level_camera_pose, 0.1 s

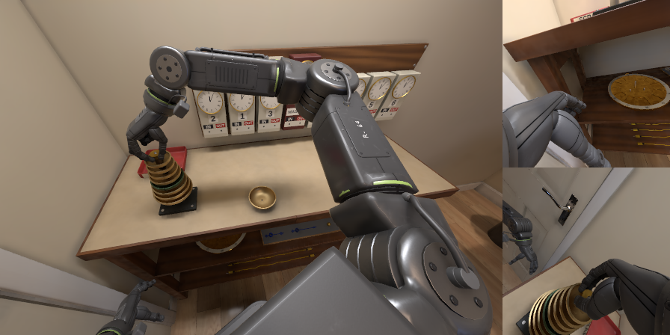R -230 261 308, -1 100 -1, -93 -1 -37, 10, tips 17 29 103, 19 48 103, 6 56 104, -8 36 47, -18 35 43. L -274 606 80, 35 90 25, 60 -1 -80, 81, tips 13 10 103, 18 -89 104, 3 -89 105, -11 -90 102, -24 -88 86. Base. Head -33 44. Camera 1312, 0 70 72, 100 0 0
R443565327499600499407499463010t500500500i500500500m500500500r500500500l500500500 L432652270535590525560499420081t500500500i500500500m500500500r500500500l500500500 B500500500 E500500

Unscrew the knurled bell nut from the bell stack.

R442565328500600500407500463000t494513494i500499499m499492497l501499501 L431652270535590524560499420081
